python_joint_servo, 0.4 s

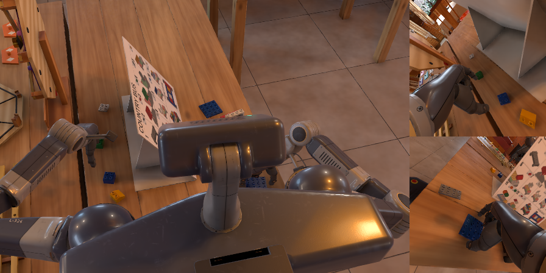R joints 80 58 -93 107 90 -76 -58, 369 -205 25, 0 0 -100, 15 99 0, 49, tips 16 3 124, 15 90 125, 6 43 74, -9 40 65, -21 39 59. L joints 65 90 -95 103 68 -53 35, 523 258 112, 0 0 -100, -98 18 0, 48, tips 15 -3 124, 15 -90 125, 6 -43 74, -10 -40 66, -21 -39 59. Torso joints 486. Base. Camera -319 101 1129, 63 -13 -77, -21 -98 0
right.servo_j([1.393, 1.015, -1.619, 1.861, 1.566, -1.318, -1.012])
right.gripper.move(0.049)
right.move_thumb(0.016, 0.003, 0.124)
right.move_index(0.015, 0.090, 0.125)
right.move_middle(0.006, 0.043, 0.074)
right.move_ring(-0.009, 0.040, 0.065)
right.move_little(-0.021, 0.039, 0.059)
left.servo_j([1.141, 1.563, -1.662, 1.797, 1.184, -0.925, 0.615])
left.gripper.move(0.048)
left.move_thumb(0.015, -0.003, 0.124)
left.move_index(0.015, -0.090, 0.125)
left.move_middle(0.006, -0.043, 0.074)
left.move_ring(-0.010, -0.040, 0.066)
left.move_little(-0.021, -0.039, 0.059)
torso.move(0.486)
base.move(0.000, 0.000, 0.000)

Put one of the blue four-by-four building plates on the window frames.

right.servo_j([1.402, 0.986, -1.657, 1.844, 1.524, -1.294, -1.036])
right.move_thumb(0.015, 0.003, 0.124)
left.servo_j([1.139, 1.563, -1.662, 1.795, 1.184, -0.925, 0.615])
left.gripper.move(0.049)
left.move_middle(0.006, -0.043, 0.073)
left.move_ring(-0.010, -0.040, 0.065)
left.move_little(-0.020, -0.039, 0.059)
